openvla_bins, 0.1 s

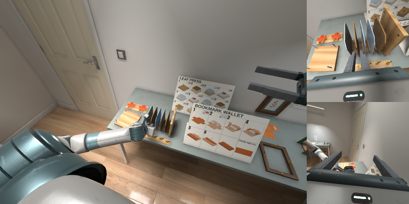R 376 -90 462, -78 -36 51, 62 -55 56, 128. L -22 161 880, 23 3 97, 94 23 -23, 18. Base. Camera 833, 0 -72 -70

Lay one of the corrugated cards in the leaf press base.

128 128 128 128 128 128 255 129 129 134 128 128 128 35 128 128 128
